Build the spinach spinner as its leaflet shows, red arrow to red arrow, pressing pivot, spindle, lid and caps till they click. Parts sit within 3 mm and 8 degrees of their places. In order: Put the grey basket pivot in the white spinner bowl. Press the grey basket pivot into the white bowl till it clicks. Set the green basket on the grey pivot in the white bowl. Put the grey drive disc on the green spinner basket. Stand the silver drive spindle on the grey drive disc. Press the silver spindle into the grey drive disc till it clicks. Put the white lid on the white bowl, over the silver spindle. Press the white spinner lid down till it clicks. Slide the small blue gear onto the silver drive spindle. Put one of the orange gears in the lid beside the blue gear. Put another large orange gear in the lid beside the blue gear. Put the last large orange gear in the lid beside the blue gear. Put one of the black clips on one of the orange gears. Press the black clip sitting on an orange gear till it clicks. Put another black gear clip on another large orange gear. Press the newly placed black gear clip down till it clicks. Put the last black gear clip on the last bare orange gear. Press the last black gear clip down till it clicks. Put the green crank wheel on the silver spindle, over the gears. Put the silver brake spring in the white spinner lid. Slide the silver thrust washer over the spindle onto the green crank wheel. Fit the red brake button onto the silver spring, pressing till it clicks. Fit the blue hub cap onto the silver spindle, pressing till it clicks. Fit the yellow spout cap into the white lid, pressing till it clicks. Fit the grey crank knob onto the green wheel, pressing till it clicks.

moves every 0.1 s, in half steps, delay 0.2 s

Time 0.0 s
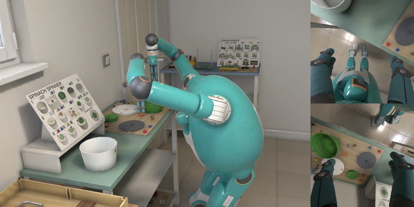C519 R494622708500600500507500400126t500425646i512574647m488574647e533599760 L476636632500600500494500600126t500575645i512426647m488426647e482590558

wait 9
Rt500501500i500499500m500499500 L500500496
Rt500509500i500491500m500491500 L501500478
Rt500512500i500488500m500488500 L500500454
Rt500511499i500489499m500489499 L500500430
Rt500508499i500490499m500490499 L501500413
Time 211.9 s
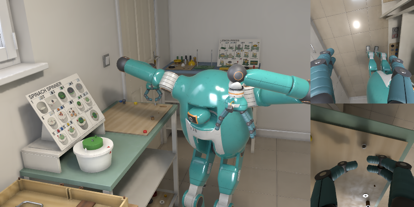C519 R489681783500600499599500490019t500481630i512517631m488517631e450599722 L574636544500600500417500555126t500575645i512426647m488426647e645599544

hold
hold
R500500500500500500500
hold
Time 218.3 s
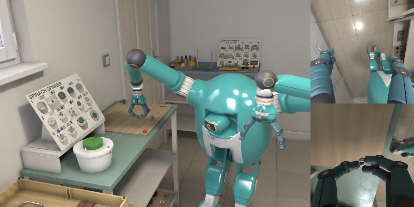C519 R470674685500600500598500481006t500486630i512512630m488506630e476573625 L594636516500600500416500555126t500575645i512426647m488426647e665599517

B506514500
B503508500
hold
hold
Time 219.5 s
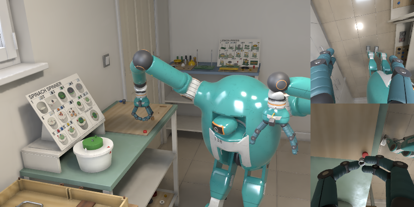C519 R474673673500600500598500481006t500486630i512512630m488506630e484573612 L600636508500600500416500555126t500575645i512426647m488426647e671599509

R448468414
R448468414
R446468413
R447468411
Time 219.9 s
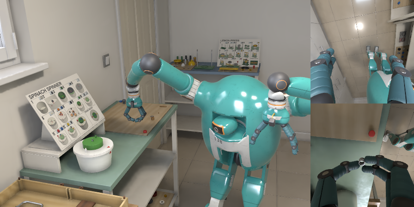C519 R464667656500600500598500480006t500486630i512512630m488506630e493575597 L600636508500600500416500555126t500575645i512426647m488426647e671599509

R447468411497502501500
R447470411e526510474
R445474411e522508479
R445476411e511518481
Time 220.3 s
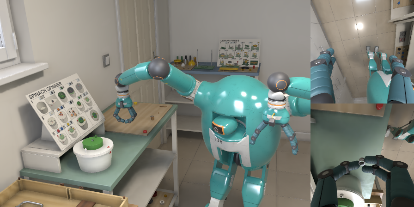C519 R453660637500600501598500480006t500486630i512512630m488506630e502578587 L600636508500600500416500555126t500575645i512426647m488426647e671599509

R445478411499502502500e507518484
R446484409e499520488
R446488409497500501500
R444492408
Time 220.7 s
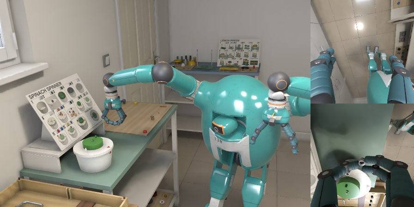C519 R443655620501600501598500479006t500486630i512512630m488506630e505582582 L600636508500600500416500555126t500575645i512426647m488426647e671599509

R444496408497502501500
R446502409
R446506409
R447512411
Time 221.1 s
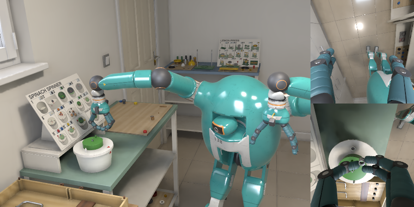C519 R430652597501600501598500478006t500486630i512512630m488506630e501588581 L600636508500600500416500555126t500575645i512426647m488426647e671599509

R450518419
R462524437497502501500
R474526456
R485516478
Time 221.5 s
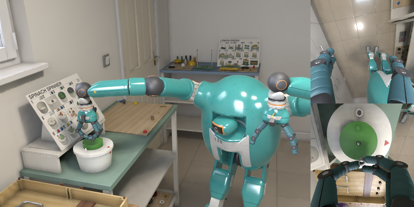C519 R419655578501600501598500478006t500486630i512512630m488506630e492597583 L600636508500600500416500555126t500575645i512426647m488426647e671599509

hold
hold
R500500500
hold
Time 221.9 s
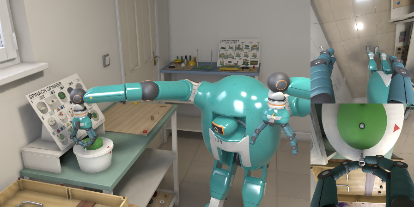C519 R415658572501600501597500477006t500486630i512512630m488506630e488601585 L600636508500600500416500555126t500575645i512426647m488426647e671599509

R498506499
R498512499
R500516500
R500516500
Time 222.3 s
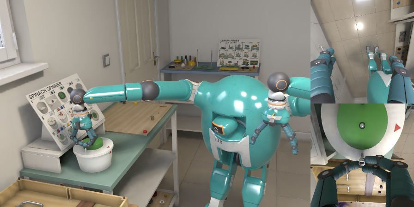C519 R415659572500600500597500477006t500486630i512512630m488506630e488602585 L600636508500600500416500555126t500575645i512426647m488426647e671599509

R500516500
R500516500
R500516500
R500516500
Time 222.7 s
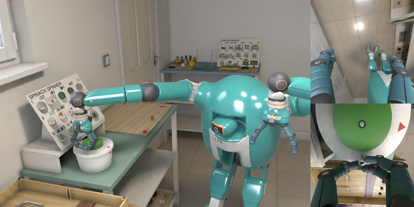C519 R415663572501600500597500477006t500486630i512512630m488506630e488603585 L600636508500600500416500555126t500575645i512426647m488426647e671599509

R500518500
R500518500
hold
R500502500
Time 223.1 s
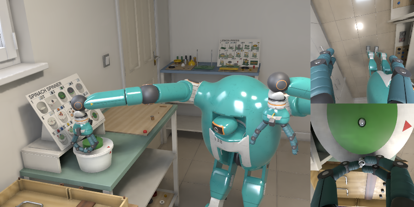C519 R415666572500600500597500477006t500486630i512512630m488506630e488605584 L600636508500600500416500555126t500575645i512426647m488426647e671599509

R500500500
hold
Ri500498499
Rt500501500i500499500
Rt500499500i500501500m500501500
Rt500497500i500502500m500503500
